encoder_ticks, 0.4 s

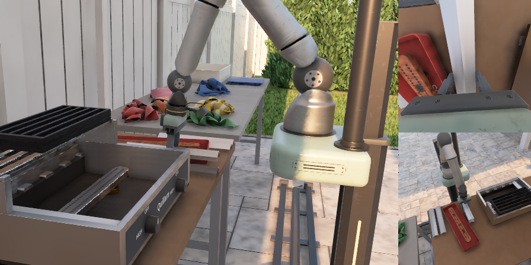R joints 1 34 5 127 -12 14 16, 455 25 42, 9 0 -100, 1 100 0, 50. Torso joints 574. Camera 111 1259 441, 20 -95 -26, -98 -21 3
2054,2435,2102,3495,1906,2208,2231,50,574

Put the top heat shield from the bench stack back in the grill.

2029,2404,2109,3512,1902,2223,2266,40,574
